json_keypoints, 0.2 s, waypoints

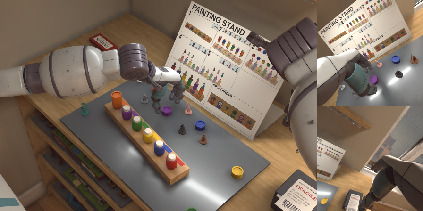R 705 -207 400, 12 1 -99, 99 -10 12, 119, tips 21 -14 152, 30 130 154, 6 130 155. L 706 254 57, 0 0 -100, -100 -9 0, 56, tips 22 -20 153, 34 -96 154, 9 -96 154. Camera 55 -473 997, 46 55 -70, 76 -64 0
{"right": {"points": [690.3, -208.0, 519.1, 636.5, -200.0, 391.6, 773.7, -214.2, 408.5], "thumb": [21.3, -13.6, 151.9], "index": [29.9, 129.6, 153.6], "middle": [5.8, 130.3, 154.5]}, "left": {"points": [706.1, 254.4, 177.4, 668.6, 251.0, 57.4, 743.9, 257.6, 57.5], "thumb": [21.6, -20.0, 153.2], "index": [33.7, -96.0, 154.2], "middle": [8.9, -96.0, 154.4]}}

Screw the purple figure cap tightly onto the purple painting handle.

{"right": {"points": [690.3, -207.9, 519.2, 636.4, -199.9, 391.7, 773.7, -214.1, 408.6], "thumb": [21.2, -13.5, 151.9], "index": [30.0, 129.5, 153.6]}, "left": {"points": [706.9, 253.8, 166.4, 674.9, 250.8, 46.4, 739.1, 256.5, 46.5], "thumb": [21.6, -28.0, 153.2], "index": [33.7, -91.0, 154.2], "middle": [8.8, -90.0, 154.4]}}
